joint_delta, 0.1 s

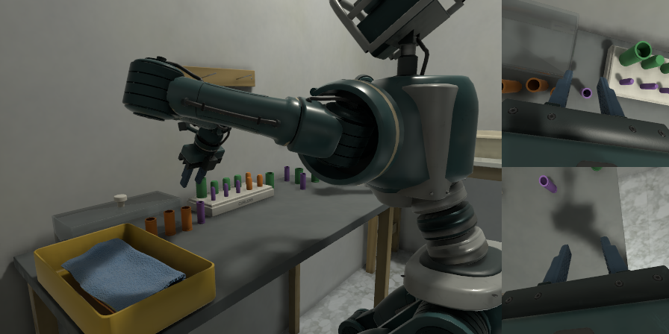R joints -4 91 26 127 -85 95 38, 352 -370 183, 24 0 -97, 1 -100 0, 47. L joints 114 49 -116 117 -114 64 75, 521 199 125, 57 0 -82, 1 -100 0, 39. Torso joints 287. Base. Camera -237 741 345, 68 -70 -20, -72 -69 -2

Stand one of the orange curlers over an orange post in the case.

L496538491525482496493500 B500500500
